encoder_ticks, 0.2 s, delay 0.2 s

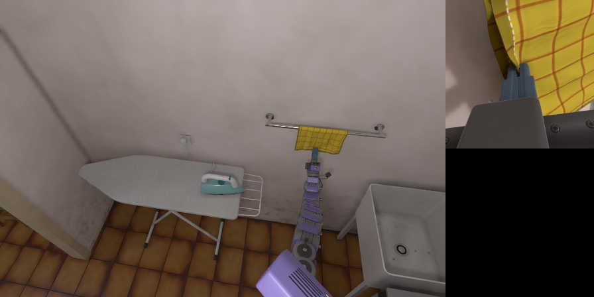R joints -3 32 8 10 -11 -25 -79, 914 -104 1155, 86 -1 50, -50 1 86, 2. Torso joints 184. Base. Camera -140 225 2419, 62 12 -78, 15 -99 -3
2019,2409,2141,2161,1923,1759,1145,2,184,0,0,2048

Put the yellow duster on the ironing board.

2017,2392,2148,2184,1905,1749,1134,4,184,0,0,2048
